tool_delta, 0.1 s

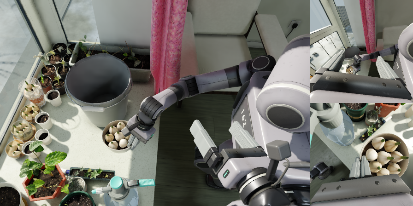R -60 858 383, -34 91 -24, -79 -14 60, 6. L 144 440 234, -30 26 92, 91 36 19, 94. Camera 1060, 3 83 56, 100 -3 0

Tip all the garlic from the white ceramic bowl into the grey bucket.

R538519468493510518494 L500500500
